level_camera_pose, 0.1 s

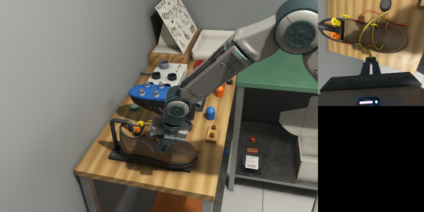R -30 664 758, -24 94 22, 97 26 -3, 7. Camera 786, -4 55 84, 100 6 0
R492666439476594522597526497007

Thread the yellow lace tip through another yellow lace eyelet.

R502669436480597514596517520000
